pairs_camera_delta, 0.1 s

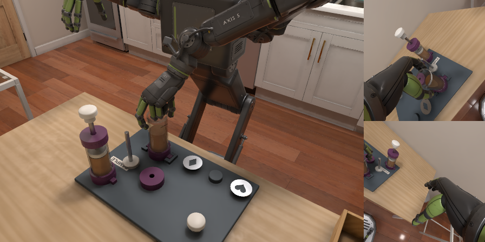R -278 -299 870, 1 79 61, -54 52 -66, 96, tips 15 -12 123, 21 106 124, 4 106 125, -13 107 122, -28 104 102. L -66 -8 786, 0 79 61, 84 -33 42, 65, tips 15 -6 124, 24 -86 126, 6 -87 126, -10 -40 66, -21 -39 59. Base. Camera 615, 0 -79 -61

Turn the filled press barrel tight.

R: position x=+0 y=+1 z=+0 | L: position x=-1 y=+1 z=+0 rotation rx=+0.1 ry=-14.3 rz=-11.1 grip=-9 thumb thumb_x=+0 thumb_y=-5 thumb_z=+0 index index_x=+0 index_y=+5 index_z=+0 middle middle_x=+1 middle_y=+5 middle_z=+0 ring ring_x=+0 ring_y=+0 ring_z=+0 little little_x=+0 little_y=+0 little_z=-1 | base forward=+0 left=+0 turn_left=+0.0
